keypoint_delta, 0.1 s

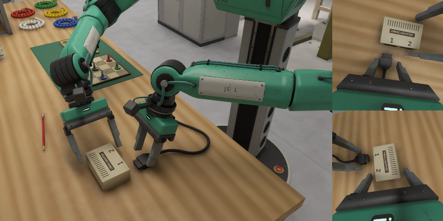R -168 522 526, 32 81 -48, -83 0 -55, 92. L -54 527 519, -29 94 -19, -54 0 84, 54. Camera 559, 0 60 80, 100 0 0

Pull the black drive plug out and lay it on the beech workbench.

R494465510501500500501500500 L502464502
